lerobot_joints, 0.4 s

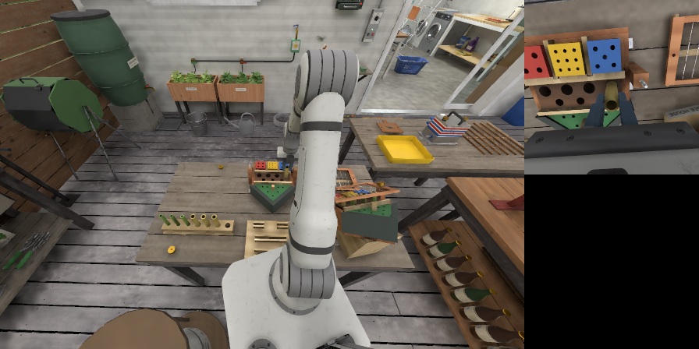R joints 20 31 113 0 35 -2, 516 -162 150, 0 0 -100, -31 -95 0, 21. Torso joints 562. Base. Head -17 50. Camera -3 127 789, 62 -19 -76, -29 -96 0
{"j1.pos": 19.7, "j2.pos": 31.4, "j3.pos": 113.3, "j4.pos": 0.3, "j5.pos": 35.5, "j6.pos": -1.6, "grip.pos": 19, "t1.pos": 562.1, "forward.pos": 0.0, "left.pos": 0.0, "turn_left.pos": 0.0, "pan.pos": -17.1, "tilt.pos": 49.7}

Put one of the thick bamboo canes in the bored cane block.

{"j1.pos": 19.7, "j2.pos": 35.6, "j3.pos": 113.8, "j4.pos": 0.4, "j5.pos": 30.7, "j6.pos": -1.7, "grip.pos": 14, "t1.pos": 562.1, "forward.pos": -0.1, "left.pos": 0.0, "turn_left.pos": 0.0, "pan.pos": -17.1, "tilt.pos": 49.7}
